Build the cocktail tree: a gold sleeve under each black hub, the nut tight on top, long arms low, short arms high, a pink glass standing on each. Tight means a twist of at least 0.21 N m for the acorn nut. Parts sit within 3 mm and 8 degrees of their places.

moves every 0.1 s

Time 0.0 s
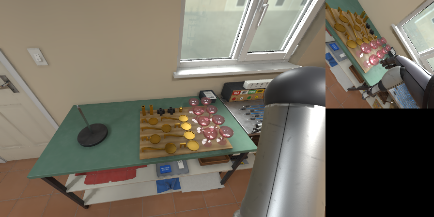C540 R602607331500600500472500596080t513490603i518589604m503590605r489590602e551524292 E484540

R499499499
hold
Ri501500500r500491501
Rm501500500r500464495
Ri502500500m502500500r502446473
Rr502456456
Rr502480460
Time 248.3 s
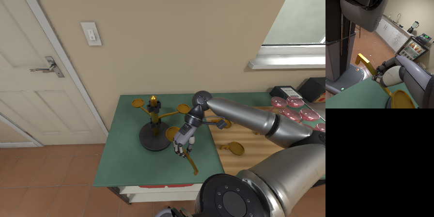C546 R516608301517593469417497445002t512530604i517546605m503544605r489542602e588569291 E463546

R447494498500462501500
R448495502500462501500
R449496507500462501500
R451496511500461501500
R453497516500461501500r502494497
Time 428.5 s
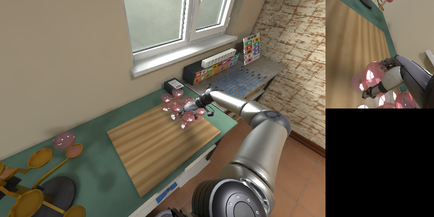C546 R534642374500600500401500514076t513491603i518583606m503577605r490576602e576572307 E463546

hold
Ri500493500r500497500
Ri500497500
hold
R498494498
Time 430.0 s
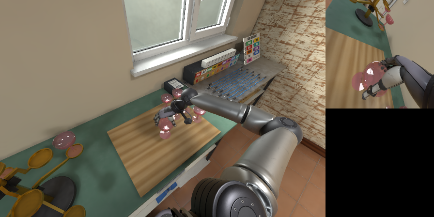C546 R497623345501600501400501508076t512490603i518580606m503577606r490575602e580573302 E463546

R440477451500496500500
R441475451500496500500
R441474451500496500500e471481528
R442472452500496500500e465480529
R443471452499495500500
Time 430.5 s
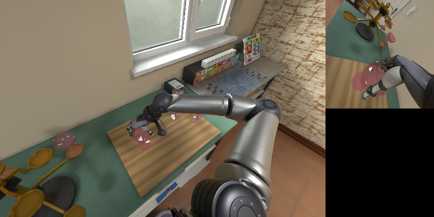C546 R471612323502600501400502501076t512490603i518580606m503577606r490575602e569566313 E463546

R446467453499495500500
R450463455500495500500
R461465463500495500500
R473469472500496501500
R485479484500497501500
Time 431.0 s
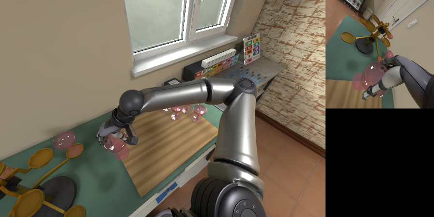C546 R454597307502600501400502494076t512490603i518580606m503577606r490575602e550553321 E463546

hold
hold
R499499499t498515503i499496500
hold
hold
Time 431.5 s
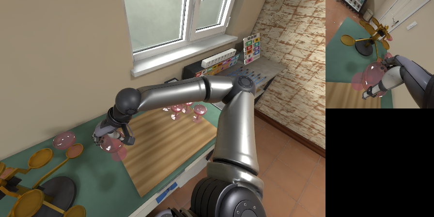C546 R453596306501600501400501493074t512491604i517579606m503576606r490575602e548552321 E463546

B500500504
B499501515
B497501529
B495502542
B494502553
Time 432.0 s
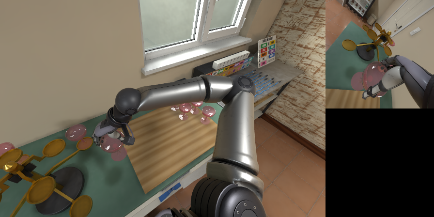C546 R453596306501600501400501493074t512491604i517579606m503576606r490575602e550552320 E463546

B494502562
B494502569
B493503574
B492503576
B492503575
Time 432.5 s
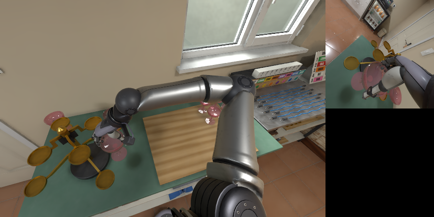C546 R453596306501600501400501493074t512491604i517579606m503576606r490575602e551552320 E463546

B493503570
B494503564
B495502556
B496501545
Rt499513503 B497501532
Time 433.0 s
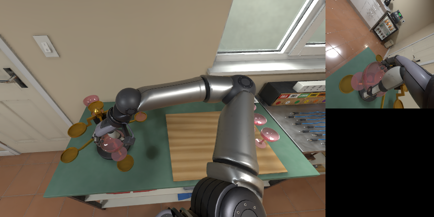C546 R453596306501600501400501493074t512491604i517579606m503576606r490575602e550552321 E463546

B498501519
hold
hold
hold
hold
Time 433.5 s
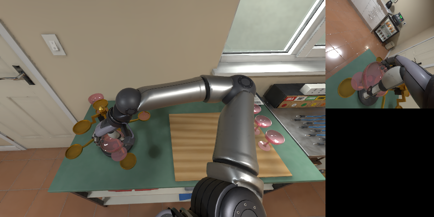C546 R453596306501600501400501493075t512490603i517579606m503576606r490575602e548552321 E463546

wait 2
E487500
E466500
E448500
E448500
hold
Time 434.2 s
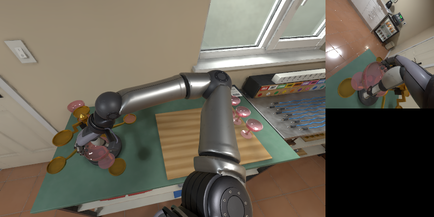C546 R440596297501600501403501476075t512490603i517579606m503576606r490575602e532552328 E454546

hold
hold
hold
hold
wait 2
R486500496
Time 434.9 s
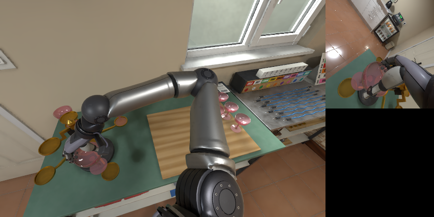C546 R437596294501600501404501471075t512490603i517579606m503576606r490575602e526552330 E450546

R470501493
R449502490
R435503488
R427504488500499500500e429496487
R423505489e426503481
